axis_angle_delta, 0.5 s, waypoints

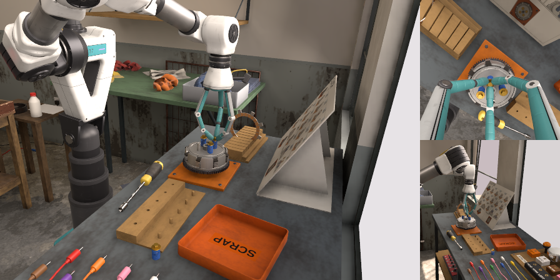R 506 9 113, 0 0 -100, 19 -98 0, 8, tips 0 -10 198, 9 5 198, -10 6 198. Base. Camera 848 -803 482, -37 84 -40, 91 42 4

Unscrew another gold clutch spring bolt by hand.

position: 0.0 -0.1 -0.1; rotation: 0.00 0.00 1.00 43.9; gripper: 0.0; thumb: 0.0 0.9 -0.3; index: -0.9 -0.6 -0.4; middle: 1.1 -0.6 -0.4
base: 0.0 0.0 0.0
